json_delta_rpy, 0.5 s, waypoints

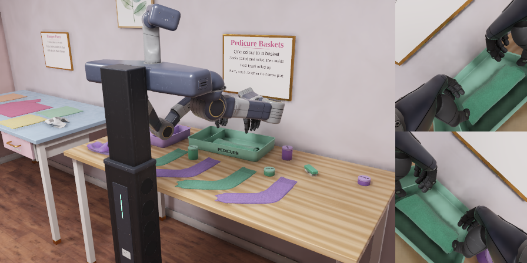R 657 -53 148, -1 3 -100, 97 23 -1, 34, tips 15 22 124, 21 71 126, 4 72 126, -12 71 122, -28 73 109. L 649 110 148, -1 -4 -100, -99 12 0, 34, tips 15 -22 124, 21 -71 125, 4 -71 125, -12 -72 121, -27 -74 109. Base. Camera -917 -931 751, 75 58 -32, 60 -80 -2

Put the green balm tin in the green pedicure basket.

{"right": {"position": {"x": -1.8, "y": -37.1, "z": 7.1}, "rotation": {"roll": -0.4, "pitch": -0.4, "yaw": -3.7}, "grip": 0.58, "thumb": {"thumb_x": 0.0, "thumb_y": -11.0, "thumb_z": 0.0}, "index": {"index_x": 0.0, "index_y": 11.0, "index_z": 0.0}, "middle": {"middle_x": 0.0, "middle_y": 11.0, "middle_z": 0.0}, "ring": {"ring_x": 0.0, "ring_y": 11.0, "ring_z": 0.0}, "little": {"little_x": 0.0, "little_y": 11.0, "little_z": 0.0}}, "left": {"position": {"x": -15.9, "y": -35.5, "z": 0.7}, "rotation": {"roll": 0.5, "pitch": 0.0, "yaw": -2.6}, "grip": 0.78, "thumb": {"thumb_x": 0.0, "thumb_y": 20.6, "thumb_z": 0.0}, "index": {"index_x": 0.0, "index_y": -20.8, "index_z": 0.0}, "middle": {"middle_x": 0.0, "middle_y": -20.9, "middle_z": 0.1}, "ring": {"ring_x": 0.0, "ring_y": -20.9, "ring_z": 0.1}, "little": {"little_x": 0.0, "little_y": -17.8, "little_z": -1.0}}, "base": {"forward": 0.0, "left": -0.2, "turn_left": 0.0}}
